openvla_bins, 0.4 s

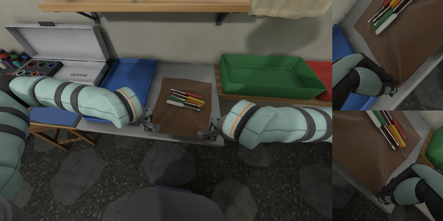R 157 96 413, -2 76 65, 19 -63 75, 0, tips 12 37 105, 18 40 105, 2 39 104. L -68 66 449, -2 76 65, -20 64 -75, 0, tips 12 -36 105, 18 -42 105, 3 -39 104. Base. Head 9 41. Camera 454, -4 -55 -83

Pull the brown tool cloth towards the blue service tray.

133 148 133 123 122 121 1 128 128 128 128 128 128 128 128 128 131 153 128 124 123 122 0 128 128 128 128 128 128 128 128 128 128 128 128 128 128
